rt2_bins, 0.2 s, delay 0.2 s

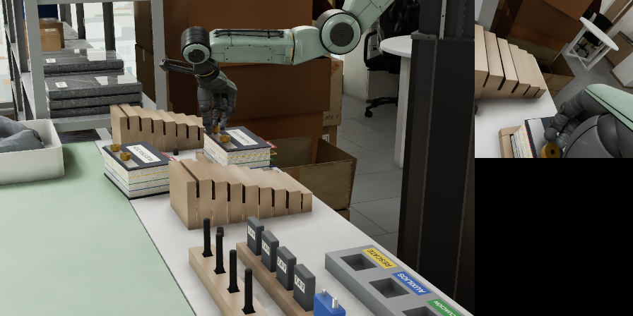R 301 -539 113, 0 0 -100, -100 -6 0, 32, tips 19 30 148, 31 81 150, 8 81 149, -13 49 72. Base. Camera 1785 358 583, -83 -46 -31, -48 87 -1

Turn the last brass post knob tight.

0 128 129 128 128 128 189 189 128 128 128 128 128 128 128 128 128 128 128 128 128 128 128
